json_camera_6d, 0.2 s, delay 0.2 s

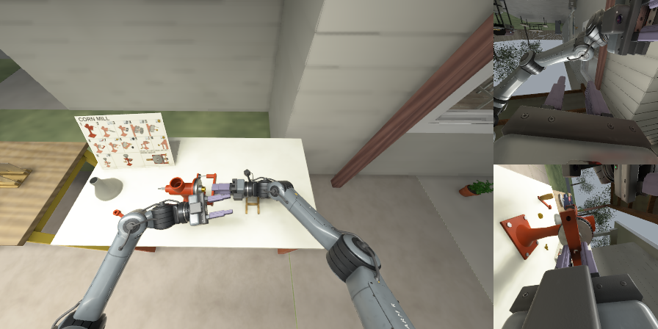R -131 102 689, -100 0 3, -2 -53 -85, 22. L -63 133 549, 98 -16 9, -18 -91 37, 40. Base. Camera 830, 0 -53 -85
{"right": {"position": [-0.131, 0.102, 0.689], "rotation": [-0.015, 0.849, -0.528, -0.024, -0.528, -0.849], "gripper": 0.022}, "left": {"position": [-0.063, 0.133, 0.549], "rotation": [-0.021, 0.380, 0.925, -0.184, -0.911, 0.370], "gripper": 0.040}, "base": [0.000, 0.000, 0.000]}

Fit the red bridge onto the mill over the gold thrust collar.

{"right": {"position": [-0.136, 0.101, 0.688], "rotation": [-0.017, 0.851, -0.525, -0.019, -0.525, -0.851], "gripper": 0.000}, "left": {"position": [-0.063, 0.132, 0.549], "rotation": [-0.021, 0.379, 0.925, -0.184, -0.911, 0.369], "gripper": 0.040}, "base": [0.000, 0.000, 0.000]}
